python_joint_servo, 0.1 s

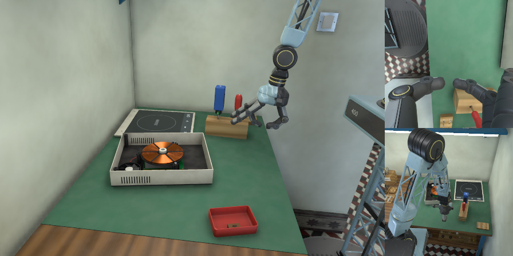R joints 47 26 13 143 -22 6 -8, 407 -223 118, 11 -1 -99, 99 -10 11, 15, tips 0 -20 158, 30 122 159, 0 18 160, -30 125 157. Torso joints 563. Base. Camera 685 741 557, 0 -90 -43, -100 -2 4
arm.servo_j([0.820, 0.450, 0.232, 2.502, -0.382, 0.112, -0.135])
arm.gripper.move(0.015)
arm.move_thumb(0.000, -0.020, 0.158)
arm.move_index(0.030, 0.122, 0.159)
arm.move_middle(0.000, 0.018, 0.160)
arm.move_ring(-0.030, 0.125, 0.157)
torso.move(0.563)
base.move(0.000, 0.000, 0.000)

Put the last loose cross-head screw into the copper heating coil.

arm.servo_j([0.950, 0.419, 0.218, 2.545, -0.214, 0.109, -0.411])
arm.gripper.move(0.016)
arm.move_index(0.030, 0.125, 0.156)
arm.move_ring(-0.030, 0.124, 0.157)
